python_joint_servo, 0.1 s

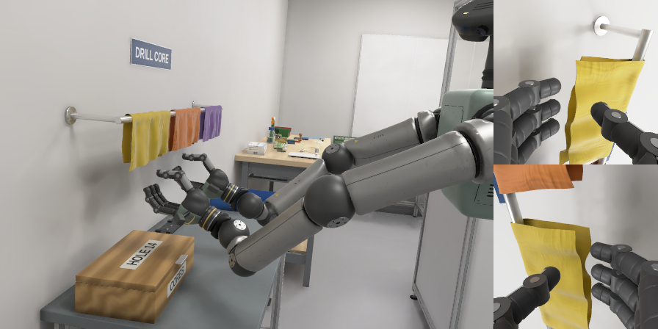R joints 69 12 -123 46 70 -36 -101, 833 -98 298, 89 11 45, 45 5 -89, 30, tips 0 -25 145, 23 23 147, 0 23 147, -23 22 146. L joints 68 11 -126 47 73 -43 -103, 821 102 284, 90 -5 44, -44 3 90, 29, tips 0 24 145, 23 -23 146, 0 -23 147, -23 -23 146. Torso joints 785. Base. Camera 378 1094 534, 21 -96 -17, -97 -23 7
right.servo_j([1.198, 0.205, -2.142, 0.811, 1.213, -0.630, -1.767])
right.gripper.move(0.030)
right.move_thumb(0.000, -0.025, 0.145)
right.move_index(0.023, 0.023, 0.147)
right.move_middle(0.000, 0.023, 0.147)
right.move_ring(-0.023, 0.022, 0.146)
left.servo_j([1.194, 0.187, -2.206, 0.827, 1.271, -0.745, -1.805])
left.gripper.move(0.029)
left.move_thumb(0.000, 0.024, 0.145)
left.move_index(0.023, -0.023, 0.146)
left.move_middle(0.000, -0.023, 0.147)
left.move_ring(-0.023, -0.023, 0.146)
torso.move(0.785)
base.move(0.000, 0.000, 0.000)

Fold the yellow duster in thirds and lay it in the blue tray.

right.servo_j([1.218, 0.197, -2.122, 0.785, 1.171, -0.623, -1.740])
right.move_thumb(0.000, -0.024, 0.145)
right.move_ring(-0.023, 0.023, 0.146)
left.servo_j([1.195, 0.194, -2.150, 0.809, 1.234, -0.700, -1.802])
left.move_thumb(0.000, 0.025, 0.145)
left.move_index(0.023, -0.024, 0.146)
left.move_ring(-0.023, -0.024, 0.146)
